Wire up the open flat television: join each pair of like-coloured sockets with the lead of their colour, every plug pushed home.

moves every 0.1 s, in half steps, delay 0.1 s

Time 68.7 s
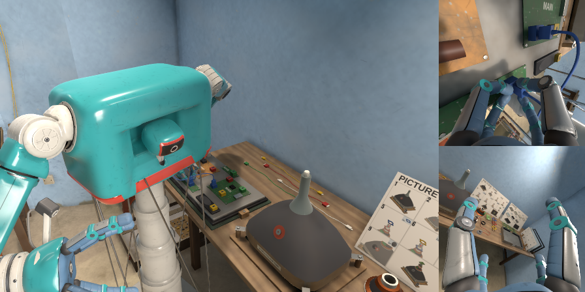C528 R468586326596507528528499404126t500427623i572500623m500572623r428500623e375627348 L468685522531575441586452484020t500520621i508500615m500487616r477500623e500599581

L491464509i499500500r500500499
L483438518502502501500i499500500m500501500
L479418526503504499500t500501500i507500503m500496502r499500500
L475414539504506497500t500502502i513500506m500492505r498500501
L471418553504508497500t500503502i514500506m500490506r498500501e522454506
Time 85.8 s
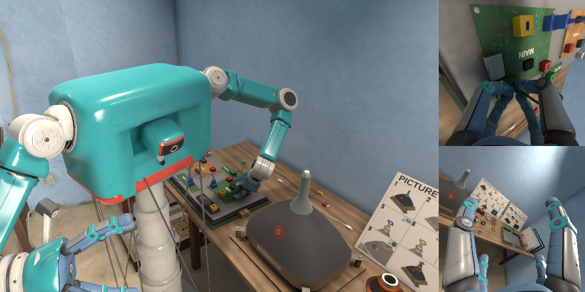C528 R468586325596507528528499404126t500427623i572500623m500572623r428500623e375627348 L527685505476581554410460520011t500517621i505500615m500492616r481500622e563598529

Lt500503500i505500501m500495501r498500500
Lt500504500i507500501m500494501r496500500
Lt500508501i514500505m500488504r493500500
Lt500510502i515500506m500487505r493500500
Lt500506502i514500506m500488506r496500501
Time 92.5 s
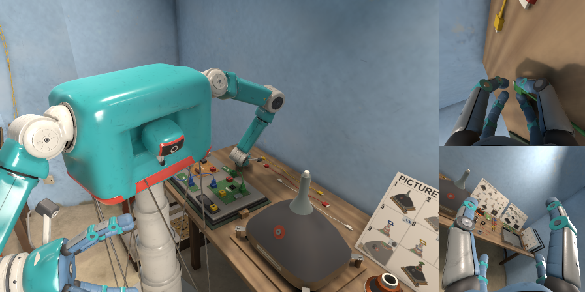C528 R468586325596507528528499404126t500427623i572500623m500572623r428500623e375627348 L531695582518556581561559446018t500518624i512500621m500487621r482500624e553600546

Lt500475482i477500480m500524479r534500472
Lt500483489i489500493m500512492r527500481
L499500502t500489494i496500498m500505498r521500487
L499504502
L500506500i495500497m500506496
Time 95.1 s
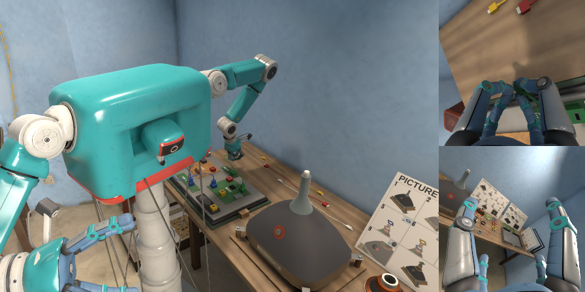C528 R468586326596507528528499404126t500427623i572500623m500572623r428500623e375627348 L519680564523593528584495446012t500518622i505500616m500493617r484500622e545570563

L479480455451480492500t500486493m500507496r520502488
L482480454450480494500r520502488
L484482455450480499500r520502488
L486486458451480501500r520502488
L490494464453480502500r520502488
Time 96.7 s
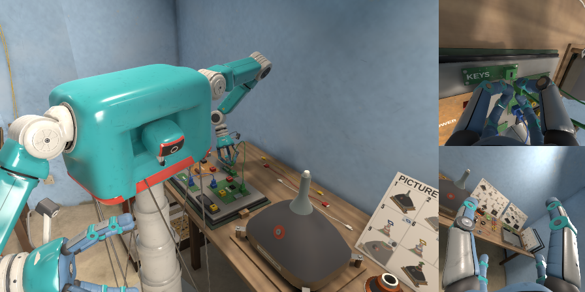C528 R468586326596507528528499404126t500427623i572500623m500572623r428500623e375627348 L512677544526587459595470496012t500518622i505500616m500493617r484500622e541572567

L505506503495500496500r520503488
L505504504497500496500r520503488
L505504504496500498500r520503488
L505504504495500497500r520503488
L505506504495500497500r520503488
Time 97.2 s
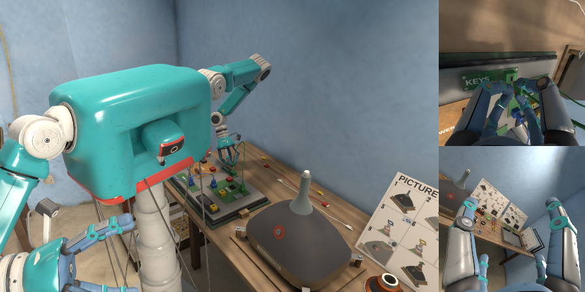C528 R468586326596507528528499404126t500427623i572500623m500572623r428500623e375627348 L514679545529585456594467497012t500518622i505500616m500493617r484500622e541575567

L503506504495500497500r520503488
L504504502r520503488
L501504498t501486493r520504488
L499504497t501486493r520504488
L499504497t501486493r520504488
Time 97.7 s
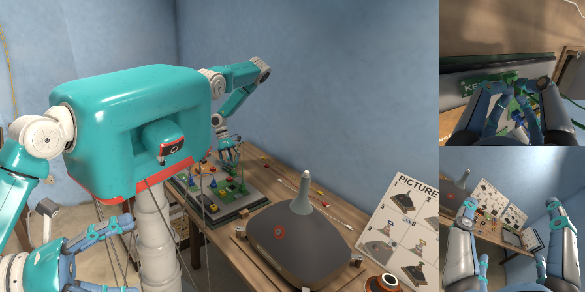C528 R468586326596507528528499404126t500427623i572500623m500572623r428500623e375627348 L514680545530583454594466498012t500518622i505500616m500493617r484500622e541577567

L500502496r520504488
L500502496r520504488
L498504495r520504488
L497504496r520504488
L499502497r520504488
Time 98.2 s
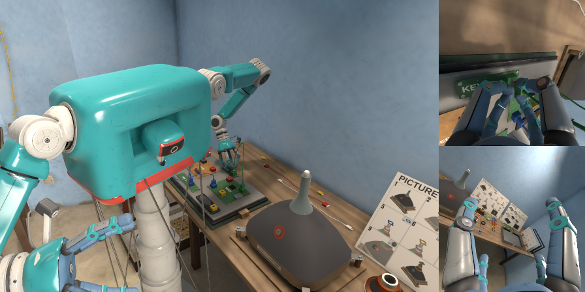C528 R468586326596507528528499404126t500427623i572500623m500572623r428500623e375627348 L514682544530583454594466498012t500518622i505500616m500493617r484500622e541579567

L499502497r519504488
L500502496r519504488
L500504496r519504488
L500498500t501482490i490500493m500512492r524504485
Lt501481489i488500491m500514490r526504483
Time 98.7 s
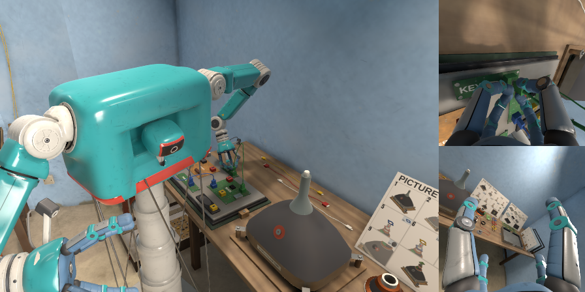C528 R468586326596507528528499404126t500427623i572500623m500572623r428500623e375627348 L514682543530583454594466498012t500518622i505500616m500493617r484500621e541579567

L499498502t501481489r526504483
Lt501481489r526504482
Lt501482489m500513491r526504482
Lt501482489r526504482
Lt501485492i492500495m500509494r522505486
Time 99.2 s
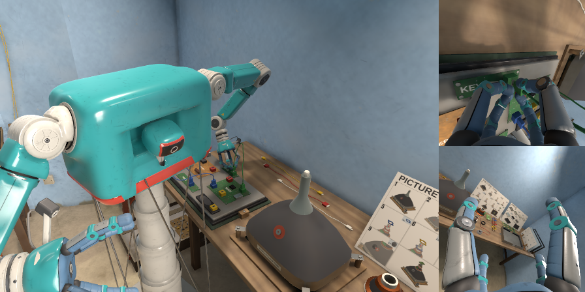C528 R468586326596507528528499404126t500427623i572500623m500572623r428500623e375627348 L514682543530583454594466498010t500517621i505500616m500494616r484500622e541579567

L500498500500502500500t501487494i495500497m500506496r520505489
L501500498t501487494r520505489
L498500499500502500500m500507496r520505489
L496500500t501483491i491500494m500511493r524505485
L496500503t501479488i486500490m500516489r528505481
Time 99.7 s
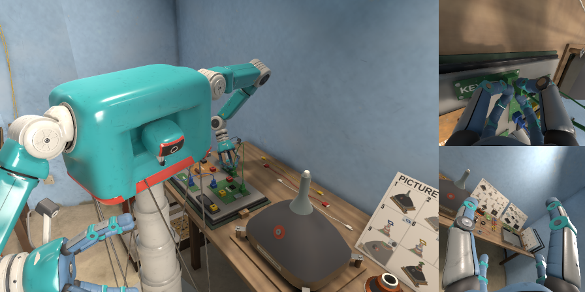C528 R468586326596507528528499404126t500427623i572500623m500572623r428500623e375627348 L514682543529583453594466497012t500518622i505500616m500493616r484500622e541579567

L500500504t501476485i483500486m500519485r532504476
L503500504t501474482i480500482m500522481r535504471
L504500502t501472479i477500478m500525477r538503465
L503502499t501472478i476500476m500526475r540503462
L500502500t501472479r540503463
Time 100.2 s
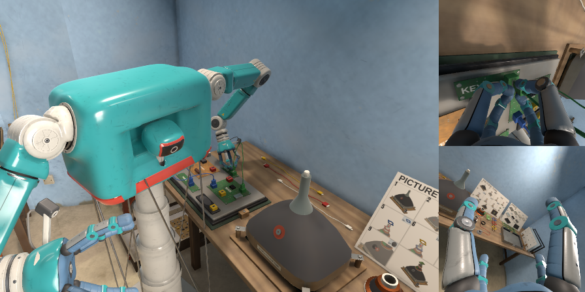C528 R468586326596507528528499404126t500427623i572500623m500572623r428500623e375627348 L514683544529583453594466497008t500516621i504500615m500494616r483500622e541579567

L498502499500502500500t501473479r540503462
L500504500t501473479m500525476r540503462
Lt501473479r540503462
Lt501473479r540503462
Lt501473480r540503462
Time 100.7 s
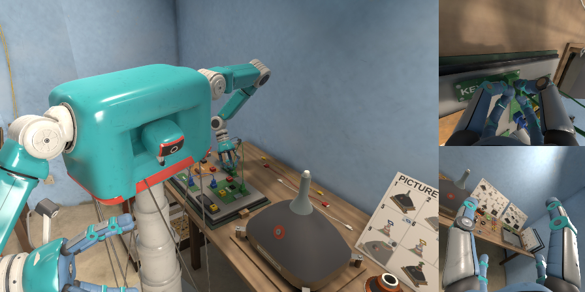C528 R467586325596507528528499404126t500427623i572500623m500572623r428500623e375627348 L514683544529583452594465496008t500516620i504500615m500494615r483500622e541579567

Lt501473480r540503462
Lt501473480r540503462
L500506500501502498500t501473480r540503462
L500510500503504499500t501473480r540503462
L500512500503506499500t501473480r540503462
L501514498503506499500t501473480r540503462
L503518499503506499500
L504520497503506499500
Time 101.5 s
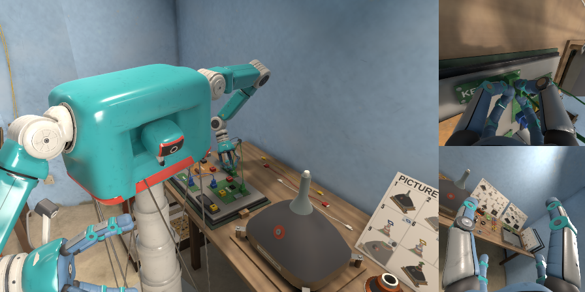C528 R467586325596507528528499404126t500427623i572500623m500572623r428500623e375627348 L514683544529583452593463491009t500516620i504500615m500494615r483500622e540580567

L504518497
L504516497
hold
hold
L501510498
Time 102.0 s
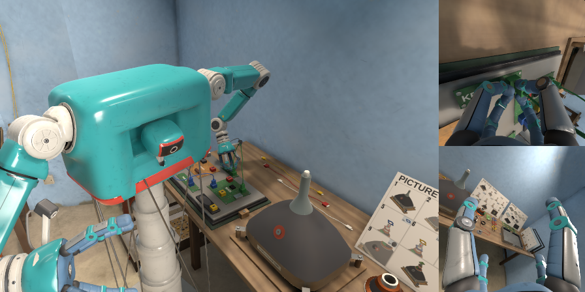C528 R467586325596507528528499404126t500427623i572500623m500572623r428500623e375627348 L514685544528583451592462489009t500516620i504500615m500494615r483500622e540581567

L501504498
L501502498
hold
L501502498502500501500
hold
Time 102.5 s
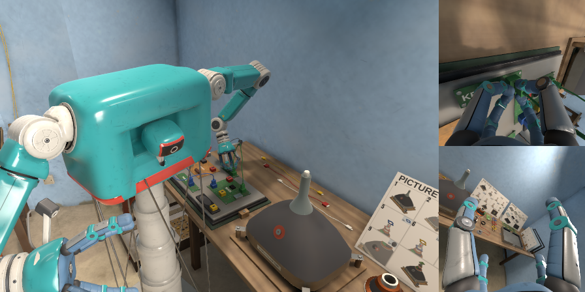C528 R467586326596507528528499404126t500427623i572500623m500572623r428500623e375627348 L514684544528583452592463489009t500516620i504500615m500494615r483500622e541580567

L500498500500500500500
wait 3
Li477500478m500525477r539500464
Lt500486493i488500491m500513491r523500487
Lt500501500i501500500m500499500r501500500
Lt500502500i502500500m500498500r499500500
Lt500502500i504500500m500497500r498500500
Lt500502500i504500500m500497500r497500500
